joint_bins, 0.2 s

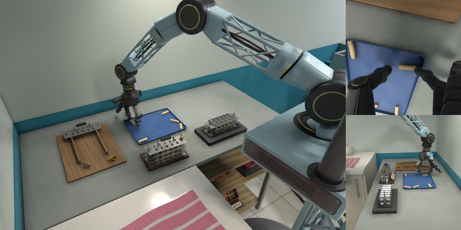R joints -22 64 0 70 1 50 18, 811 307 859, -7 -1 -100, 100 6 -7, 58, tips 0 -42 176, 30 122 159, 0 39 178, -30 125 157. Torso joints 608. Base. Camera -162 745 1590, 67 -49 -56, -58 -82 1

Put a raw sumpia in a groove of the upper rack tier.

127 125 128 134 128 124 128 97 128 128 128 128 128 128 128 128 128 128 128 128 128 128 128 128
